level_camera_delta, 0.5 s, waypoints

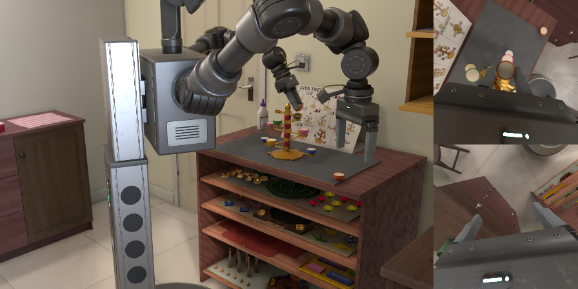R 328 348 1092, 0 100 0, -30 0 95, 110. L 312 394 1816, 43 86 -25, -50 0 -86, 37. Base. Camera 619, 0 29 96, 100 2 0

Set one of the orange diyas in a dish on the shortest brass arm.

R500500499 L499509500500501500497 B500500500
